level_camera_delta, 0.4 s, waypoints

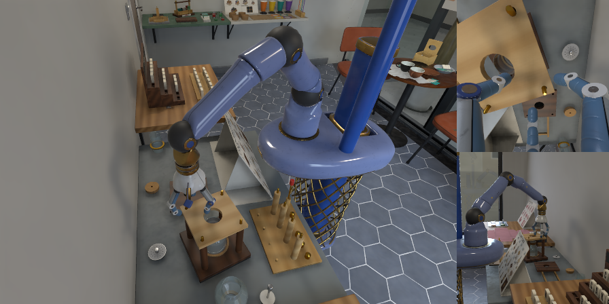R -96 616 491, 1 100 0, -91 1 41, 74, tips 0 -46 146, 39 22 146, -39 22 146. Base. Camera 815, 1 64 77, 100 -2 0

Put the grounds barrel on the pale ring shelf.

R464489585500521500497t500503500i498499500m502499500
